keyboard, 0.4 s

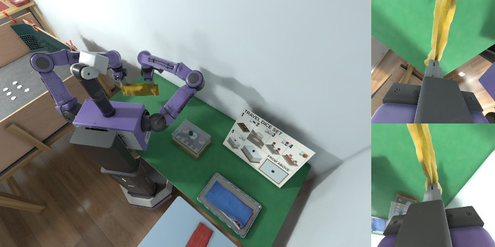R -265 892 888, -1 100 1, 7 -1 100, 2. L -451 893 899, 0 100 0, -7 0 -100, 2. Base. Camera 1146, -4 84 54, 100 4 0

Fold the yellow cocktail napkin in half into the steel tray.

R> a1 r1 s1 z2 L> r1 s1 z2
